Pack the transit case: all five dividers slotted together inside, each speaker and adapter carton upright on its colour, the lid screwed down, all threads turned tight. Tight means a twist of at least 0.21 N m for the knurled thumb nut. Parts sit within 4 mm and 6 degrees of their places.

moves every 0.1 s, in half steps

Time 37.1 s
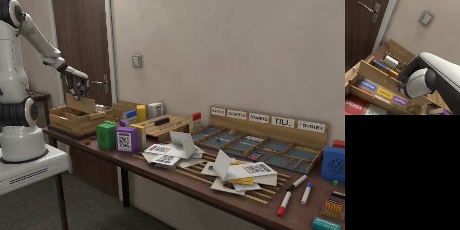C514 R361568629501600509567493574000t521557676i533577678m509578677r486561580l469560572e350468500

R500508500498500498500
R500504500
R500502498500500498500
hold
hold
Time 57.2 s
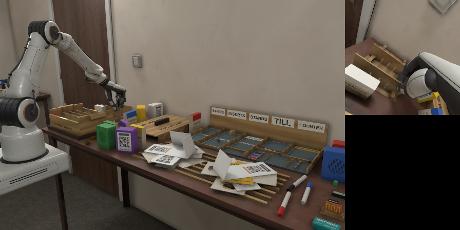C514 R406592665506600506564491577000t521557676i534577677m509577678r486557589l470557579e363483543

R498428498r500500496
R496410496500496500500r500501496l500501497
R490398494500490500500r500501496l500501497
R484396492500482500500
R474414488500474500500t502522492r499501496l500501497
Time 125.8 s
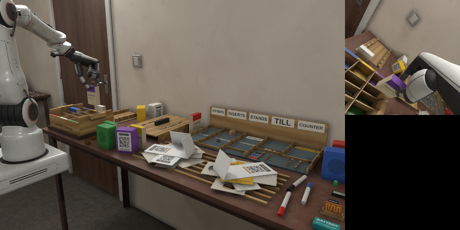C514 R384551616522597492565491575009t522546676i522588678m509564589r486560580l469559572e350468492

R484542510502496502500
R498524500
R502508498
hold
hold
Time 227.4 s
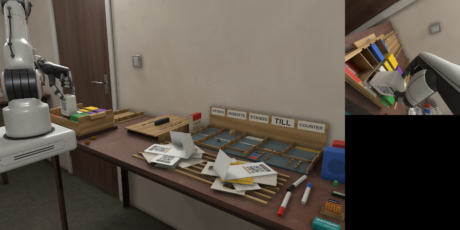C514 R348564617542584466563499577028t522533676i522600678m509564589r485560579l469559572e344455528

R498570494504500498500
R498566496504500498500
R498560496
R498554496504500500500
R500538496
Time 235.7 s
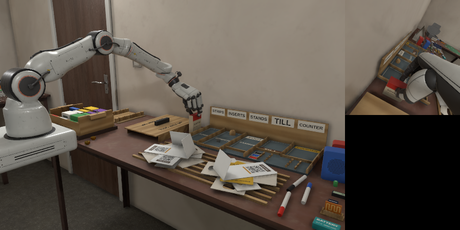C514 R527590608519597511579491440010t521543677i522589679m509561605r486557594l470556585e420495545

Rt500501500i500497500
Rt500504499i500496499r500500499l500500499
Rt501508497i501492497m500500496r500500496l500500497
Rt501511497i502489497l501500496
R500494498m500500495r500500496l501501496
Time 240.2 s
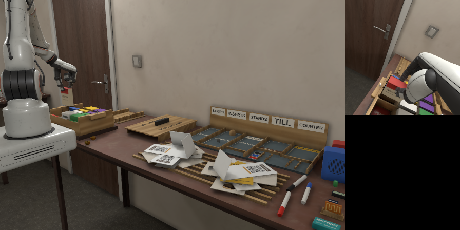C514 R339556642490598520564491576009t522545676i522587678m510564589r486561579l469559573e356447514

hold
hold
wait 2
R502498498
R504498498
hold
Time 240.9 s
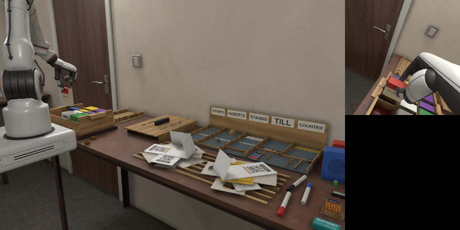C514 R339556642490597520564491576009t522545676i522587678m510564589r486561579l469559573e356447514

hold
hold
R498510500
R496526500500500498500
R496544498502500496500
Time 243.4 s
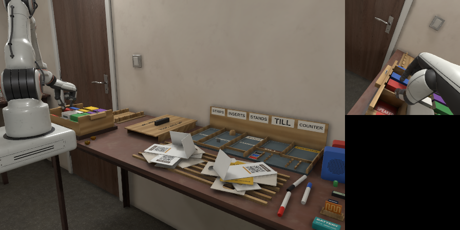C514 R338582641495597525564483575014t521541677i522591678m510563590r486560580l468558573e349454528

R502482498i500501500m500499505r500498505l501496505
R500492498m499499510r500498509l501498507
Rr500500505
Rm499501506r500501505l501499503
Rm500500503r500500503l501500502
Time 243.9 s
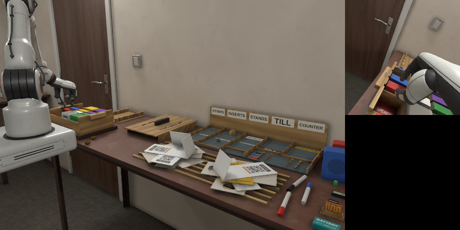C514 R338581641495597525564483575014t521542677i522592678m509562602r486559590l470555582e350453526

Rm500500503l501500503
Rt500497500i500502500m500500503r500499502
R498490498496500502500t500492500i500508500r500499502
R494482498490500502500t500487500i499513500
R486484500484500502500t500485500i499515500m500500501r500499501
R476492500476500504500t500489500
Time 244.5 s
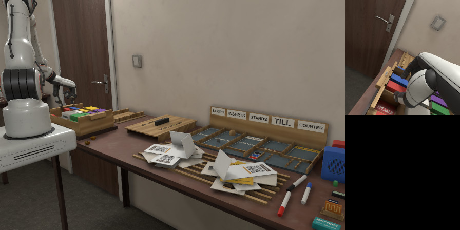C514 R336578641494598518564490576034t521529677i521605678m509562605r486557594l470555584e350453526

R472496500472498506500
R470496500470498506500
R472498500470498506500
R474498500472498506500
R482498500480498506500
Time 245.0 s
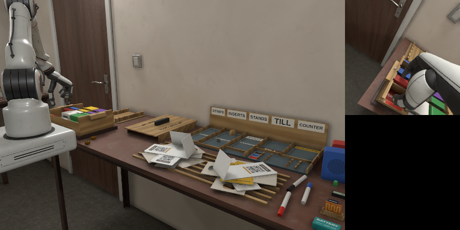C514 R328578640489599492564513576042t521523677i521610678m509562606r486557594l470555584e348457532

R488498498488500504500
R494498496494500502500
R498498498
hold
R502498498500500500500
hold
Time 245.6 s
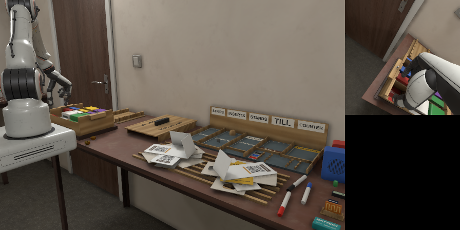C514 R326578640488598485563519575042t521523677i521610678m509562606r486557594l470555584e348459535

hold
R500506498
R500514496
R500516496500498500500
R500514498
R502508498
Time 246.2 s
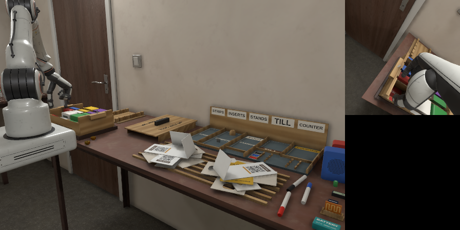C514 R325582639488598485562519576042t521523677i521610678m509562606r486557594l470555584e347460536

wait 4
R500500498
hold
R500502498
hold
R504500494
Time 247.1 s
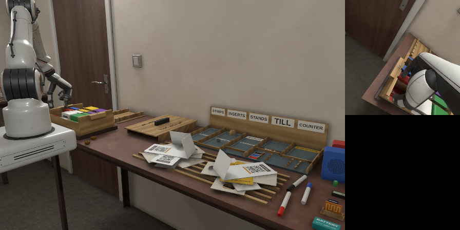C514 R326582640488598486562519576041t521523677i521609678m509562606r486557594l470555584e347460536

R506500492498500500500i500501500
R506500492
R506500492
R508502492i500502499
R508500494
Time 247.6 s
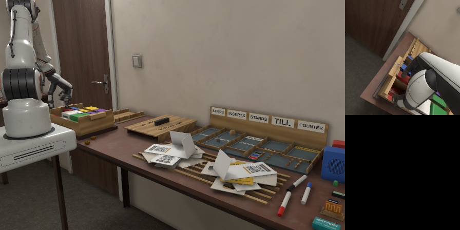C514 R327582638488598485562519576042t521523677i522609677m509562606r486557594l470555584e348459535

R504500496i500502500
hold
hold
R502488496
R502476496
R500470498
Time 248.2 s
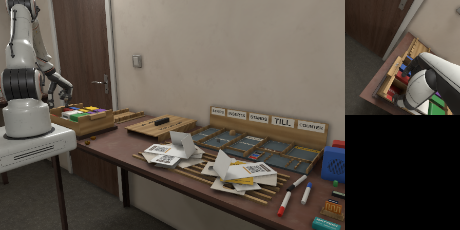C514 R327580638488598485562519576043t521523677i521611678m509562606r486557594l470555584e348458534

R500472498i500499500
R500482498
hold
hold
R516490496
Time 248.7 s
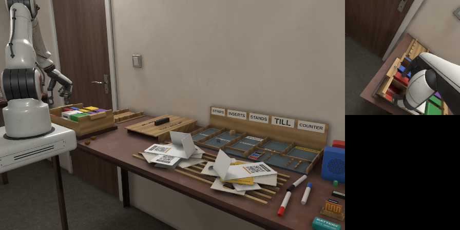C514 R327577638488598485563520576042t521523677i521610678m509562606r486557594l470555584e349457533

R534484490502500500500
R560488482502498500500
R582496476502498498500
R594498476
R598498474502498498500
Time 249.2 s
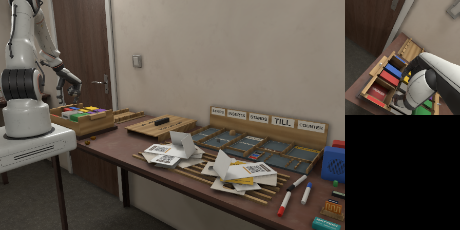C514 R345575634488598486562518576042t521523677i521610678m509562606r486557594l470555584e356452527

R600498472
R598498472502498496500
R598498474504498496500
R600498472
R600498472502500498500
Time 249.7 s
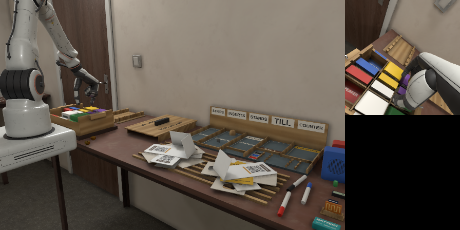C514 R372575627490599488560516578042t521523677i521610678m509562606r486557594l470555584e365448519

R600498472502498496500
R600498472502498496500
R598498472
R594498474502500498500
R586496476504498496500
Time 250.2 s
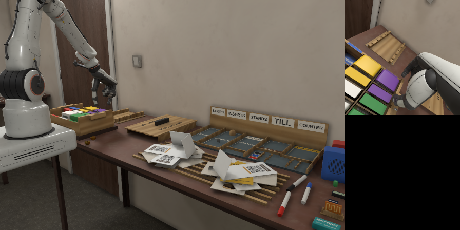C514 R400575620491599490559514579042t521523677i521610678m509562606r486557594l470555584e372447514

R566496480
R546498486
R522498492
hold
R500498498
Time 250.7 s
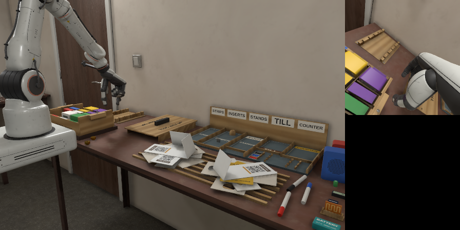C514 R410574618493599491559512580042t521523677i521610678m509562606r486557594l470555584e374447513

hold
hold
B500497500
B500490500
B500483500
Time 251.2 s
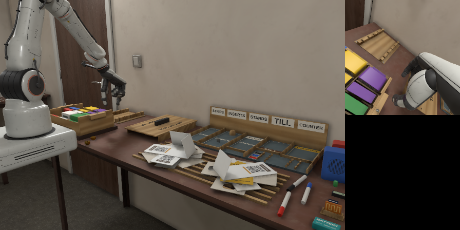C514 R411575617493599490559512580042t521523677i521610678m509562606r486557594l470555584e376447512

B500476500
B500470500
B500463500
B500458500
B500451500
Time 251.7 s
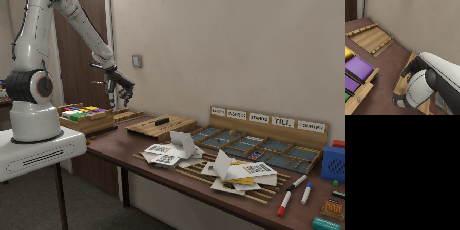C514 R425575605493599490559512580042t521523677i521610678m509562606r486557594l470555584e389447501

B500446499
B500443499
B499439500
B499435500
B500432500
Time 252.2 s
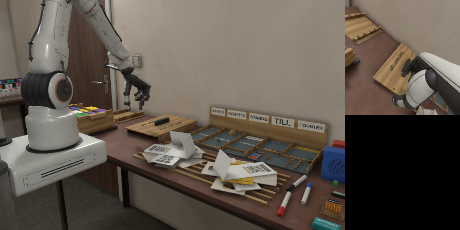C514 R450575584493599490559512580042t521523677i521610678m509562606r486557594l470555584e414447480

B500429499
B500428499
B500428500
B500429500
B500430500
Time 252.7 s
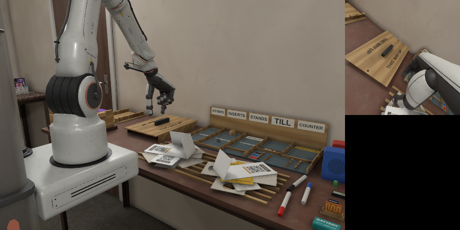C514 R481575559493599491559512580042t521523677i521610678m509562606r486557594l470555584e444447455

B500430500
B500433499
B500435499
B500438500
B500443500
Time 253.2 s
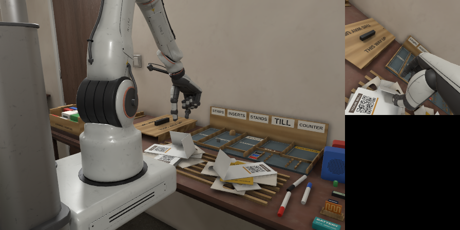C514 R509575535493599491559512580042t521523677i521610678m509562606r486557594l470555584e472447431

B500446500
B500452500
B499457500
B499463499
B500469499
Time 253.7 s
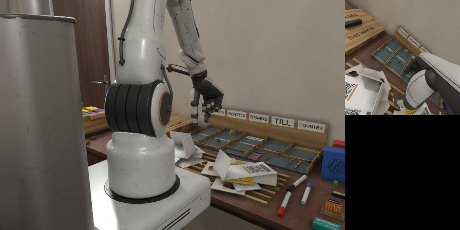C514 R528575519493599491559512580042t521523677i521610678m509562606r486557594l470555584e492447415

B501477500
B500484500
B500490500
hold
hold
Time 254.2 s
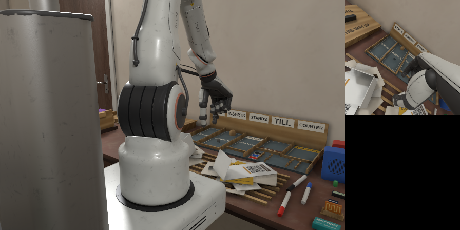C514 R535575514493599491559512580042t521523677i521610678m509562606r486557594l470555584e498447410

hold
hold
hold
R520498492
R542498486
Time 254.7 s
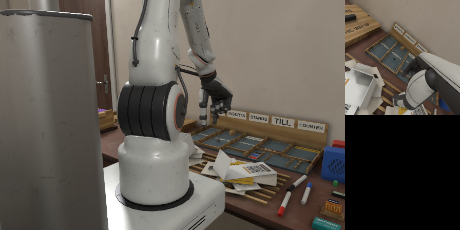C514 R536575514493599491559512580042t521523677i521610678m509562606r486557594l470555584e498447410

R566498482502498500500
R584498478504498498500
R594498474504498498500
R600496472502498498500
R602498472502498496500
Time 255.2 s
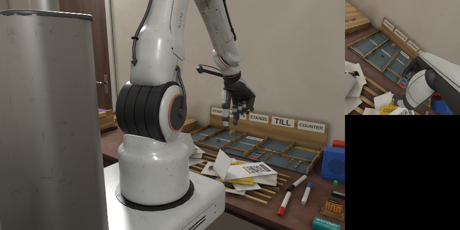C514 R558575508493599492558510581042t521523677i521610678m509562606r486557594l470555584e505448410

R600498472502498496500
R600498472502498496500
R602498472504498496500
R600498472
R598498472502498496500
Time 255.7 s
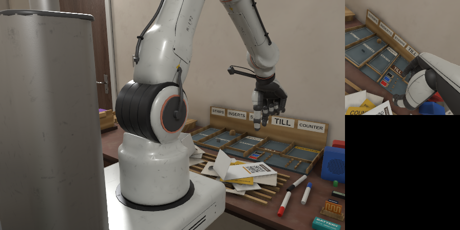C514 R587575502495600495557507582042t521523677i521610678m509562606r486557594l470555584e516451411

R598498472502498496500
R598498472502498496500
R600498472504498496500
R598498472
R596498474502498498500
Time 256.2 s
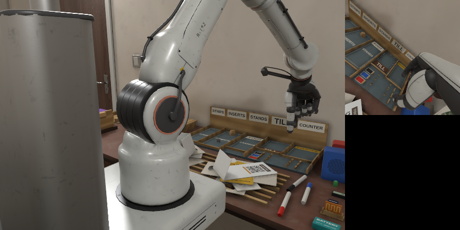C514 R614575495497600496555505584042t521523677i521610678m509562606r486557594l470555584e530458412

R598498474504498496500
R598498474
R596498474502498496500
R596498474502498496500
R596500474504500496500
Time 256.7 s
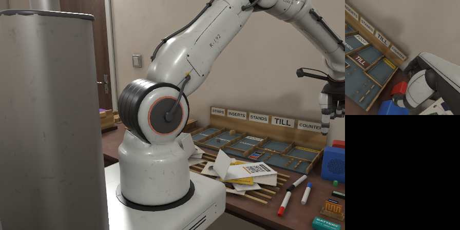C514 R642575488498600498553502585042t521523677i521610678m509562606r486557594l470555584e546470412

R586512476504500496500
R572528480
R540538490502498498500
R514536496
R500520500
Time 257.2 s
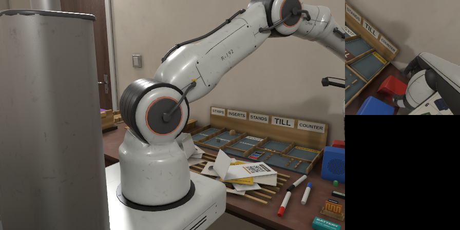C514 R658582484499600500552501586042t521523677i521610678m509562606r486557594l470555584e557483412

hold
hold
hold
hold
hold
R494498500
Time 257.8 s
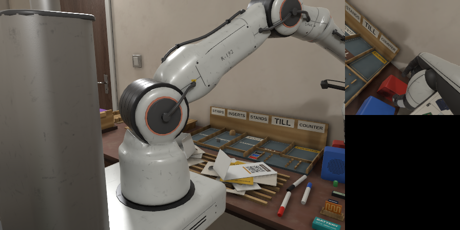C514 R658583484500600500552500586042t521523677i521610678m509562606r486557594l470555584e557483412

hold
hold
R498498500
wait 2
R500506498
R504516498
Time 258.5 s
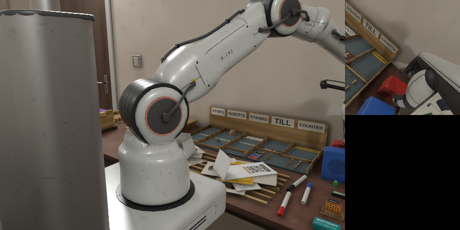C514 R657584484500600500552500586042t521523677i521610678m509562606r486557594l470555584e557483412

R502522498
R500516498
R498508498
hold
hold
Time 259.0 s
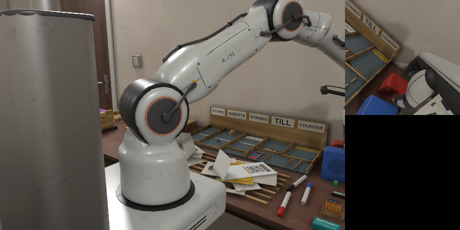C514 R658588484500600500552500586042t521523677i521610678m509562606r486557594l470555584e558485412

hold
R498498500t500506500i500495500
R498500500
Rt500506500i500495500
Rt500505500i500496500
Rt500504500i500496500
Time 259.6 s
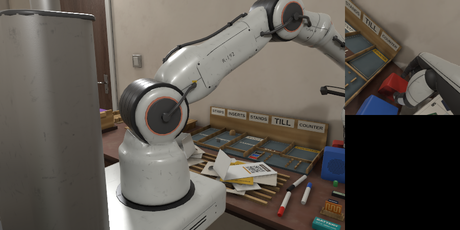C514 R658588484500600500552500586031t521530677i522604678m509562606r486557594l470555584e558485412

Rt500504500i500496500
Rt500499500i500496500
Rt500501500i499500500
Rt500506499i500495499m500500498r500500499l500501499
Rt501512498i501490498m500499495r500500496l501501497
R498494498t501515497i502487497r500500496l501501496
R498476498m500500495r500500496l501501496
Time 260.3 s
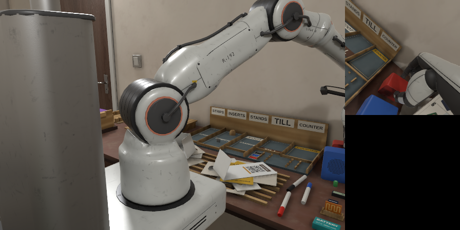C514 R658588484500600500552500586027t522533676i522601678m509561601r486557590l470556581e558485412

R498452500i501487498m500500495r500500496l501501496
R492420502m500500496r500500496
R484400504m500500496r500501496l500501497
R470394510m500500496r500501496l500500497
R454400516500502500500m500500496r500501496l500501497
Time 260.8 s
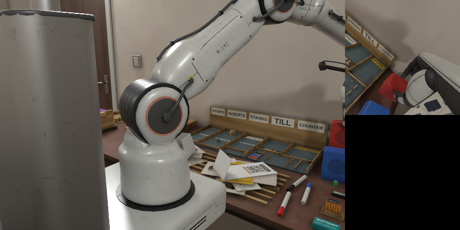C514 R654565486500600501552499585027t521533676i521601678m509561593r486558584l470557575e552475411

R434414524m500501496r499501496l500501497
R420430530
R406450536498500500500m500502498r499502498l500501498
R400468538498502502500
R396482540
